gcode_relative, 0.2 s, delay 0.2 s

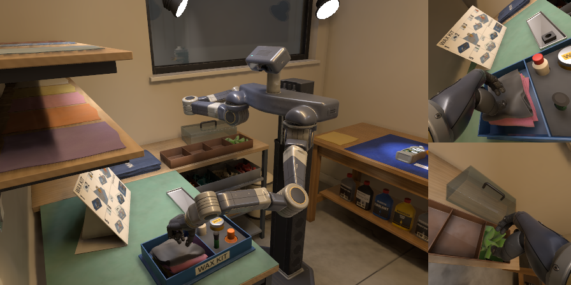R -121 -570 1005, 0 0 -100, -28 -96 0, 36, tips 15 21 124, 24 72 125, 6 72 125, -10 40 66, -21 39 59. L 609 209 900, 2 -7 -100, -32 94 -8, 14, tips 15 -32 124, 24 -60 125, 7 -61 125, -10 -40 66, -21 -39 60. Base. Camera 955 988 1576, -49 -80 -35, -85 53 -3

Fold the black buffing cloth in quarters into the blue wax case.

T1 G91 G1 X0.0 Y0.0 Z0.0 A0.0 B0.0 C0.0 S35.7
T2 G91 G1 X-4.9 Y-9.3 Z-4.2 A0.7 B0.2 C4.6 S2.1
T2 M100 (thumb) 1.1 -9.1 -2.5
T2 M100 (index) -1.0 4.0 -1.6
T2 M100 (middle) -1.0 4.7 -2.5
T2 M100 (ring) 0.0 0.0 -2.3
T2 M100 (little) -0.1 0.8 -2.5
